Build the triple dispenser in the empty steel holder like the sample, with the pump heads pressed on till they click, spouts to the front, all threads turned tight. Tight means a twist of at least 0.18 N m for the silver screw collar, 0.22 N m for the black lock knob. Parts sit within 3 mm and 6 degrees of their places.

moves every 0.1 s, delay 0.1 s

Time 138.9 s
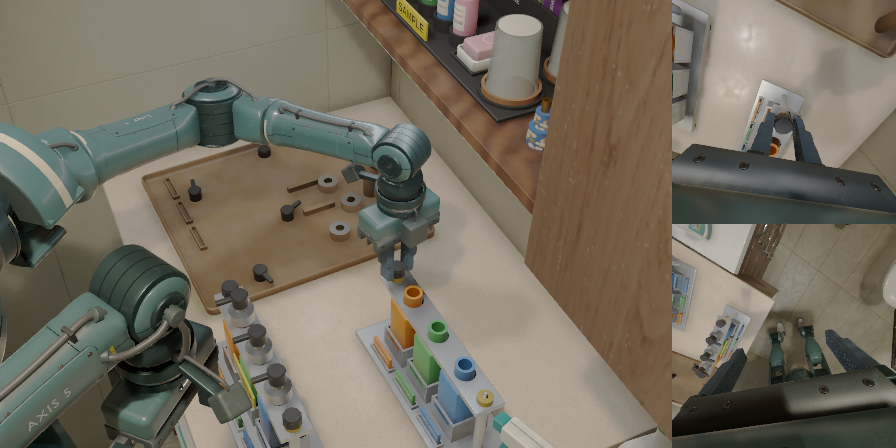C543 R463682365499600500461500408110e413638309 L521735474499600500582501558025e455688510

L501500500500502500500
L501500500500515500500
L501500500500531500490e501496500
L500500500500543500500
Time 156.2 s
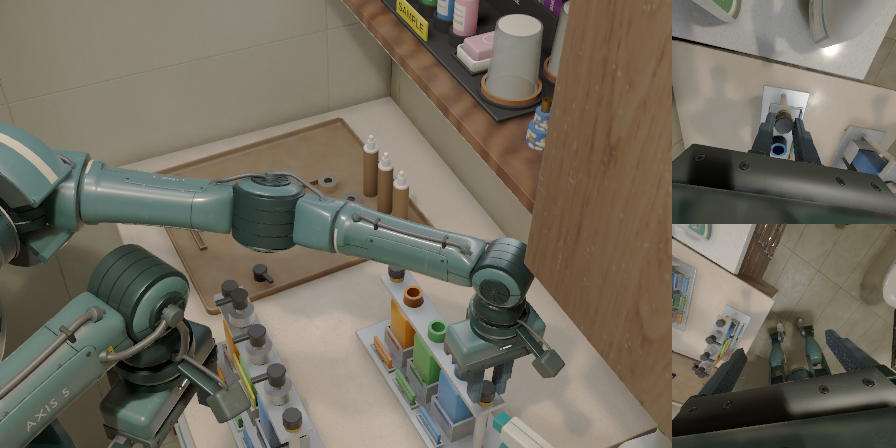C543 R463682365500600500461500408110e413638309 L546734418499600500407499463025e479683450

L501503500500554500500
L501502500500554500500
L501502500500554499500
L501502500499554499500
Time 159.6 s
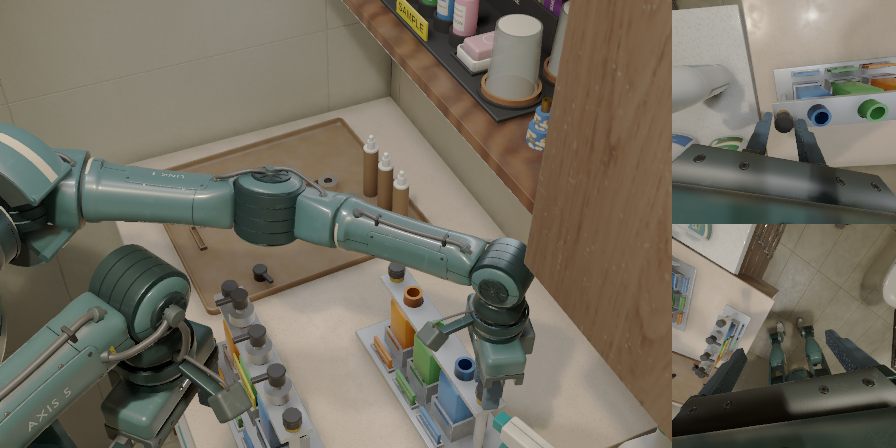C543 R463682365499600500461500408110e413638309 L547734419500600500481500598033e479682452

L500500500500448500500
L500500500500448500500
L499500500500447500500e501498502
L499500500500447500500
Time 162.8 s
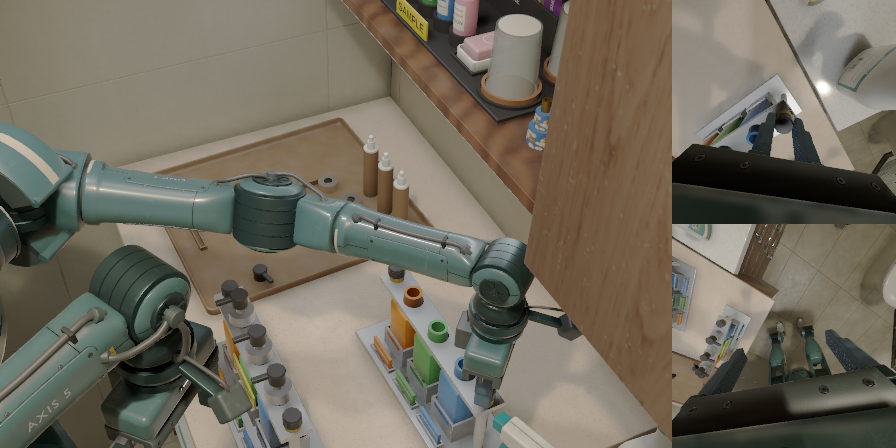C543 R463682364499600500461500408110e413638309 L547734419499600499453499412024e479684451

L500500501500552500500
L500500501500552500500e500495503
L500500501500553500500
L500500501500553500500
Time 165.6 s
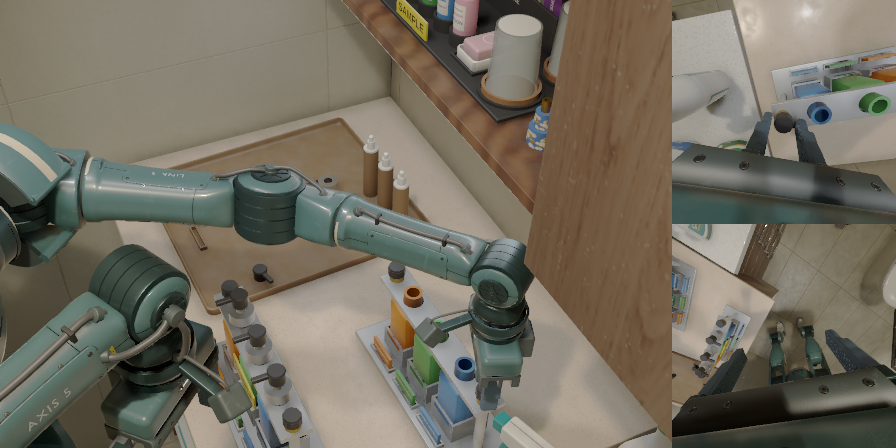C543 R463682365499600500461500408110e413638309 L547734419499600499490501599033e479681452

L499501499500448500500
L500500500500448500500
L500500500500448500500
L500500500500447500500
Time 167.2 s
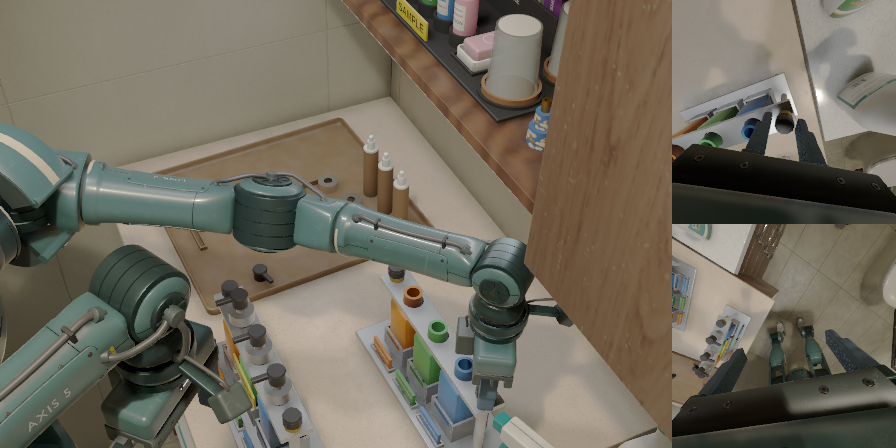C543 R463682364499600500461500408110e413638309 L546734419499600499495499400033e479684451

L500500499500476500500
L500500501500488500500
L500500500
hold
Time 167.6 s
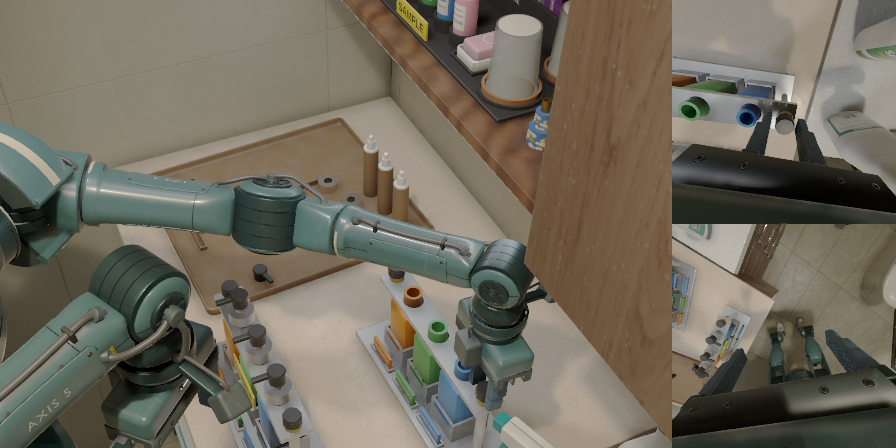C543 R463682364499600500461500408110e413638309 L546735419499600500534500406033e479685451

L500500500500501500483
hold
L500500500
hold
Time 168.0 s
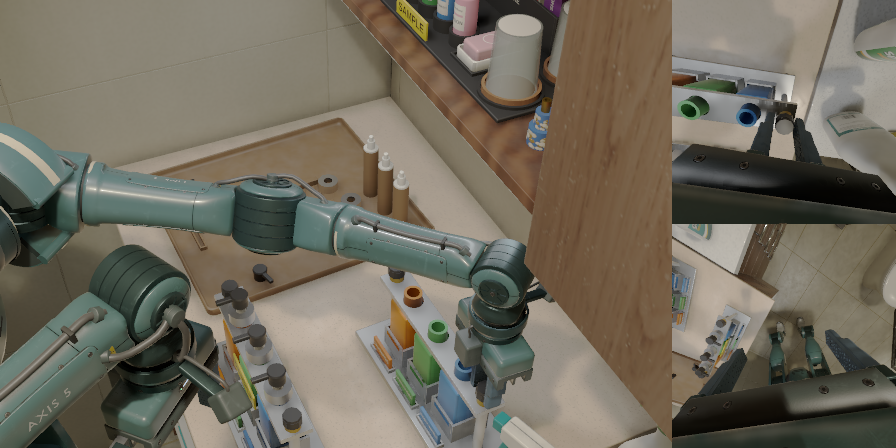C543 R463682364499600500461500408110e413638309 L547735419499600499535500406024e479685451

L500500501500502500500
L500500501500515500492
L500500501500530500500
L500500501500543500500
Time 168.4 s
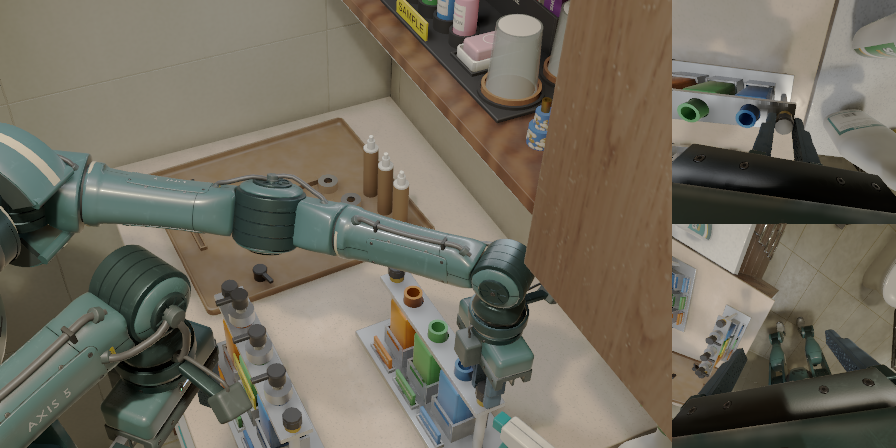C543 R463682364499600500461500408110e413638309 L547735419499600499527500404023e479685451

L500500501500550500500e500496502
L500500501500552500500
L500500501500553500500
L500500501500553500500
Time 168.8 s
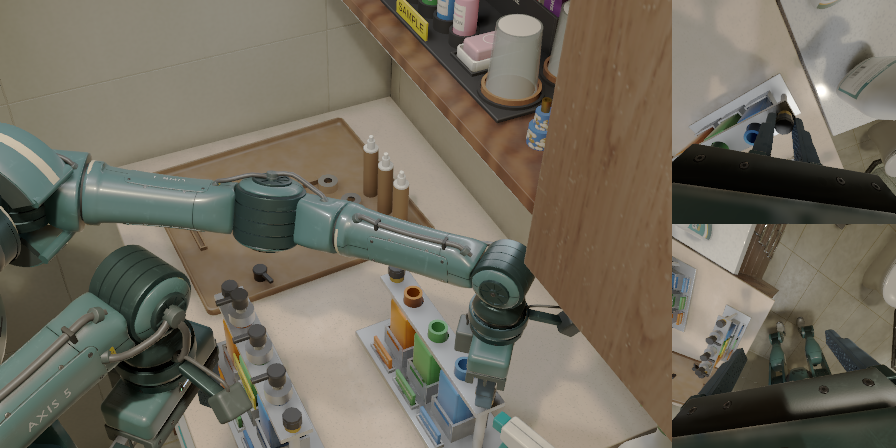C543 R463682364499600500461500408110e413638309 L546735419499600500462499407023e479684451

L500500501500553500500
L500500501500552500500
L500500501500552500500
L500500501499552500500
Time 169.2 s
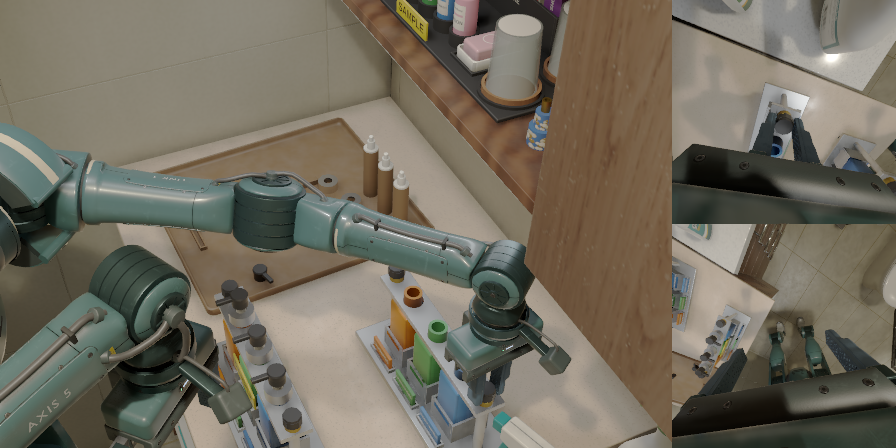C543 R463682364499600500461500408110e413638309 L546735419499600500409499458023e479684451

L500500501499553500500
L500500501500552500500e500495503
L500500501500552500500
L500500501500552500500
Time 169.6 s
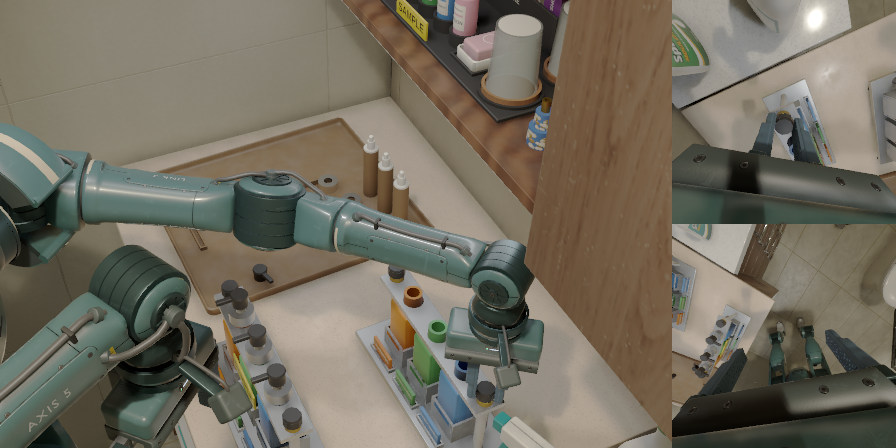C543 R463682364499600500461500408110e413638309 L546735418499600499405499531023e479683451

L500500501500552500500
L500500501500552500500
L500500501500552500500
L500500501500553500500
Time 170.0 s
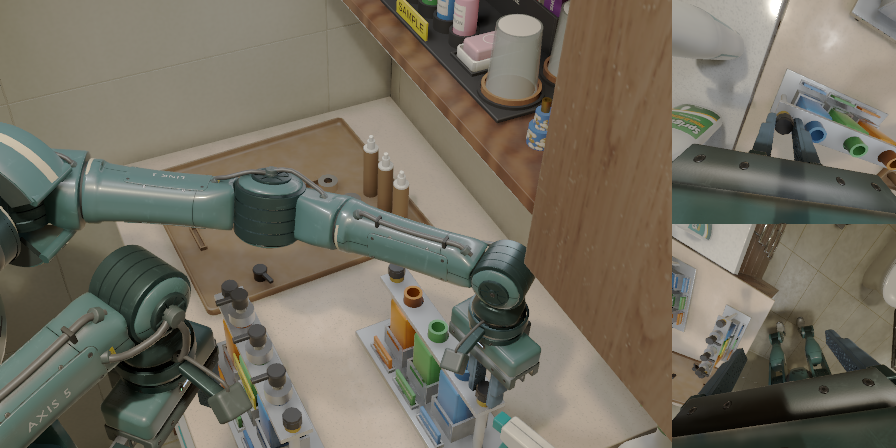C543 R463682364499600500461500408110e413638309 L546735419499600500443500582023e479682451

L501500501500550500500
L500500501500538500500
L500500501499525500500
L500500501499512500500
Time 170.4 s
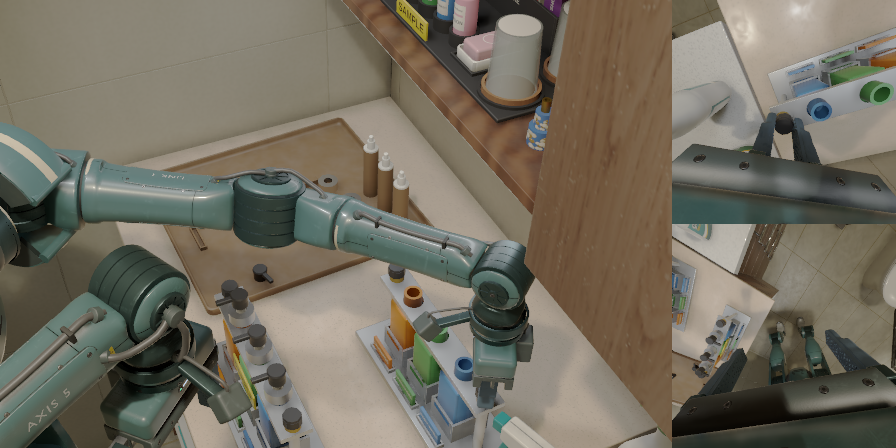C543 R463682364499600500461500408110e413638309 L546735419499600500517500599023e479682451

hold
hold
L500500501500499500510
hold
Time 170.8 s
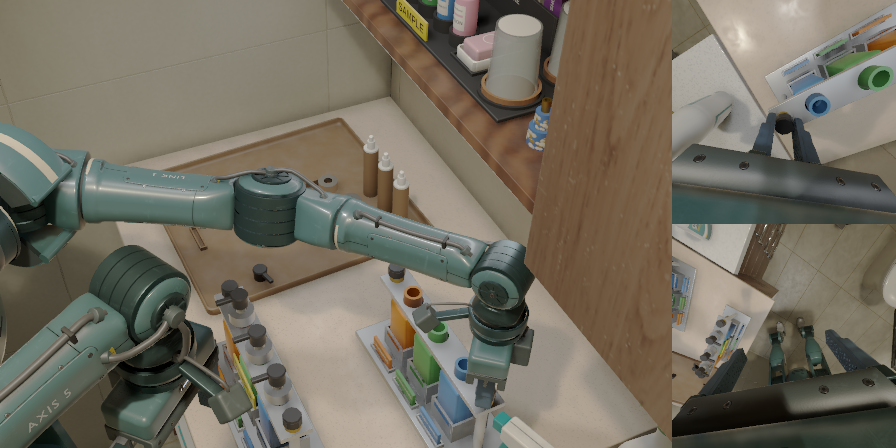C543 R463682364499600500461500408110e413638309 L546735419499600500527500596023e479682452

hold
L501500499499500500500
L500500499499498500500
L500500499500485500500
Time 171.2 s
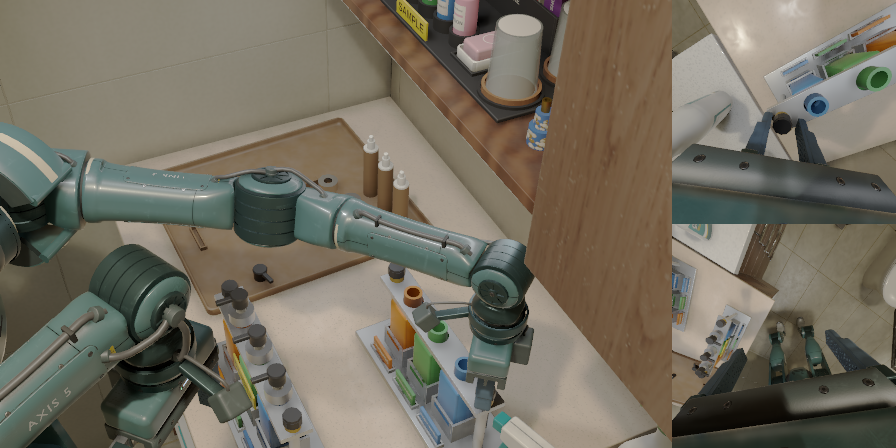C543 R463682365499600500461500408110e413638309 L546735419499600500527500596033e479682452

L500500500500469500500
L500500500500456500500
L500500500500448500500e500498502
L500500500500445500500
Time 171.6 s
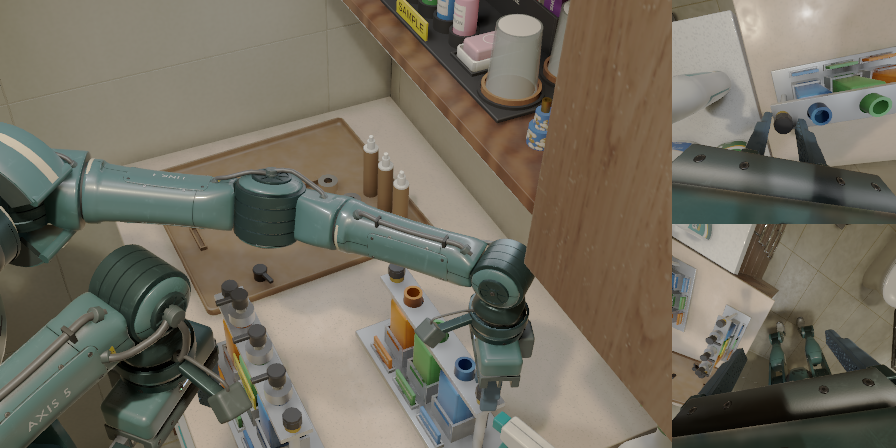C543 R463682364499600500461500408110e413638309 L546735419499600499489501599033e479683452

L500499500500444500500
L500500500500445500500
L500500500500444500500
L500500500500444501500
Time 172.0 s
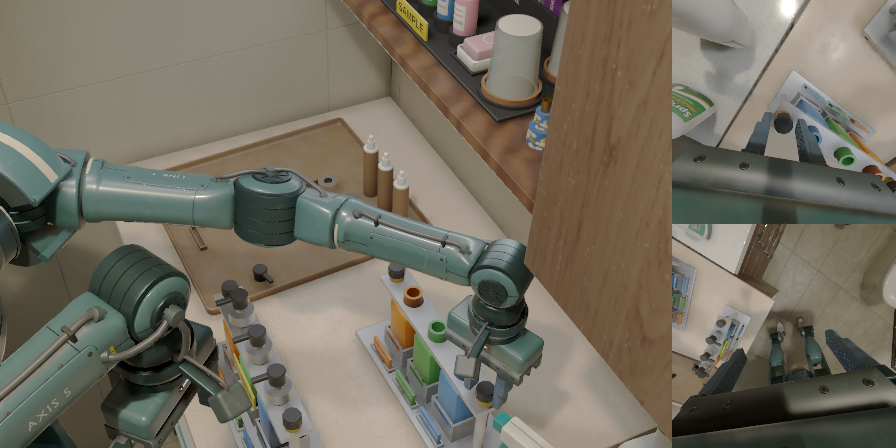C543 R463682365499600500461500408110e413638309 L546735419500600499421500562033e479683452

L500500500500443501500
L500500500501444500500
L499500500501444500500e499501502
L499500500500445500500
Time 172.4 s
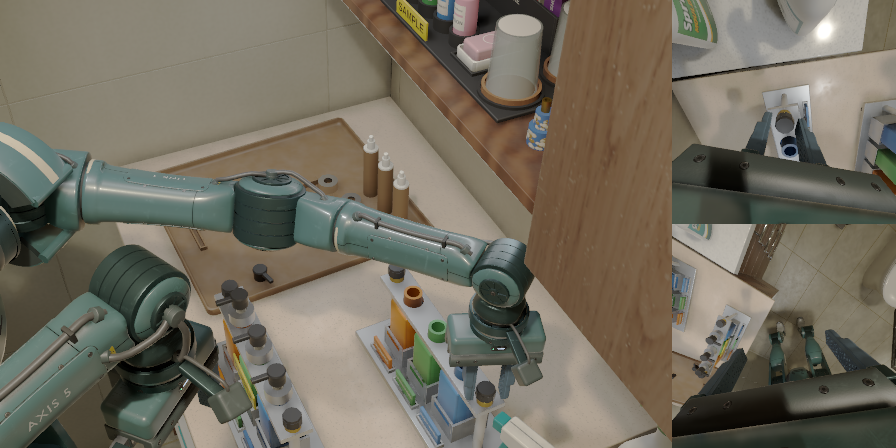C543 R463682364499600500461500408110e413638309 L547735419499600500401499486033e479684451

L500500500500444500500
L500500500500444500500
L500500500500444500500
L500500500500444500500e500498501
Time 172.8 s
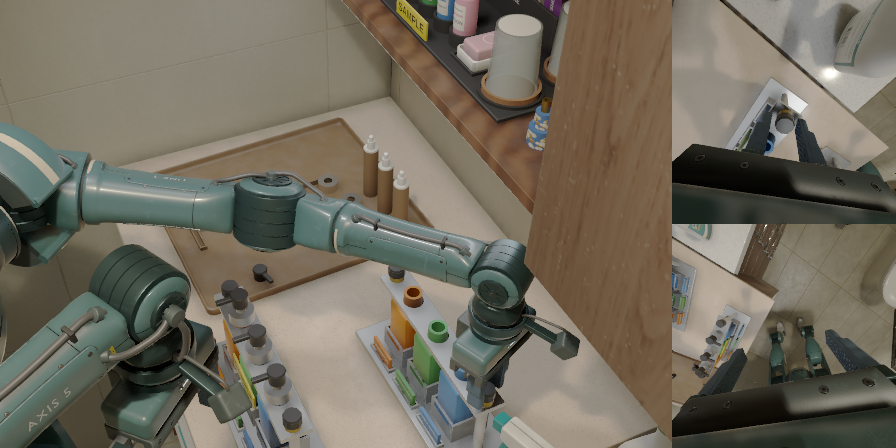C543 R463682364499600500461500408110e413638309 L546735419499600500441500420033e479684451

L500500499500445500500
L500499500500444500500
L499500500499444500500
L500501500500444500500
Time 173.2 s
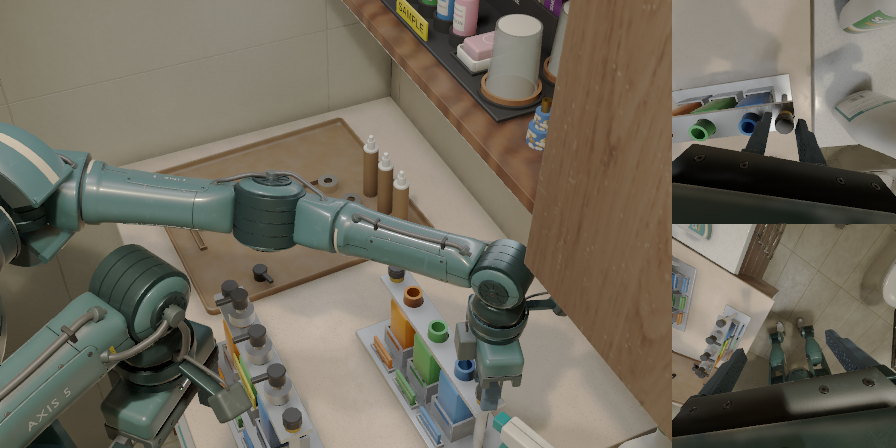C543 R463682365499600500461500408110e413638309 L546734419499600500516500401033e479684451

L500500500500447500500
L500500499500460500500
L500500500500475500500
L500500500500488500500
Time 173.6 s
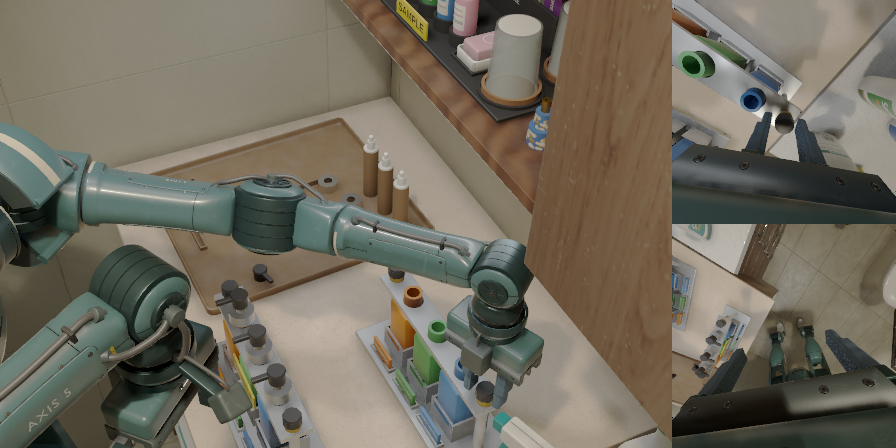C543 R463682364499600500461500408110e413638309 L546734419500600500577500436033e479685451

hold
hold
L500500501500500500483
hold
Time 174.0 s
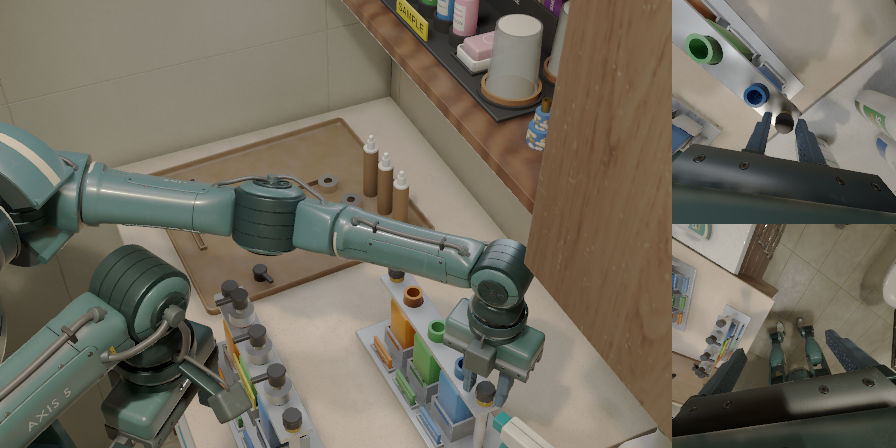C543 R463682365499600500461500408110e413638309 L546734419500600500583500445033e479685451

hold
hold
L499500500500503501500
L499500500500516500500
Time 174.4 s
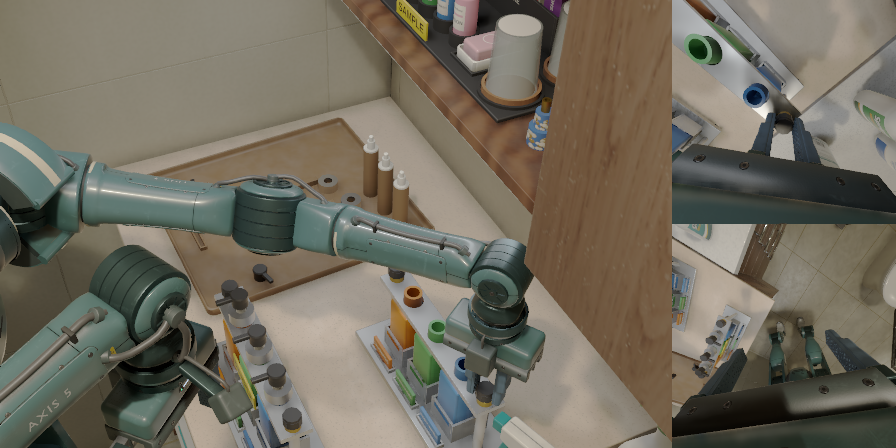C543 R463682364499600500461500408110e413638309 L547734419500600499583500445025e479685451

L499501500500531500500
L499501500500544500500
L499501501500552500500
L499501501500556500500e502496502
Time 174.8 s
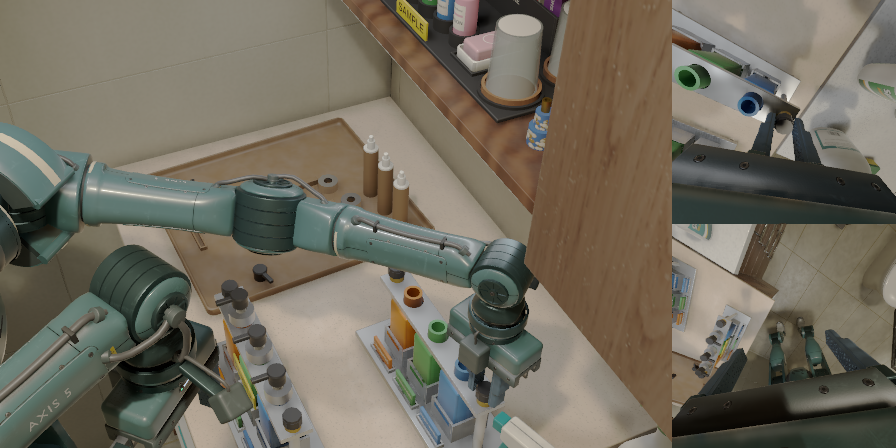C543 R463682364499600500461500408110e413638309 L547734419500600499557500418025e479685451

L499501501500557500500
L499501501500556500500
L499501501500556500500
L499501501500556500500
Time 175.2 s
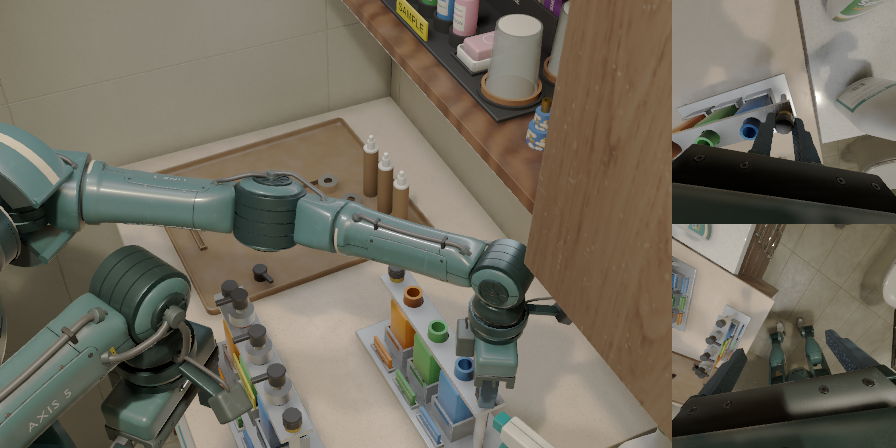C543 R463682364499600500461500408110e413638309 L547734419500600499481499402025e479684451

L499501501500556500500
L499501501500556500500
L499501501500557500500
L500501501500557500500
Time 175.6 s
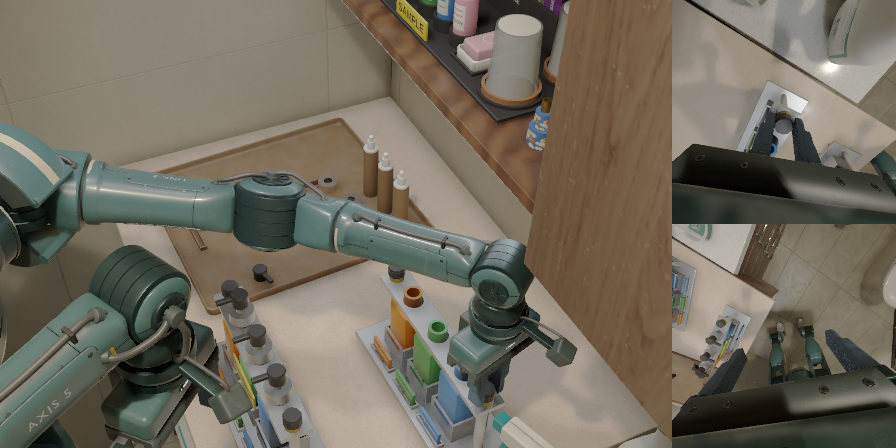C543 R463682364499600500461500408110e413638309 L547735418499600499417499445025e479684451

L500501501500556500500
L500501502500556500500e500496502
L500501502500557499500
L500501501500556499500
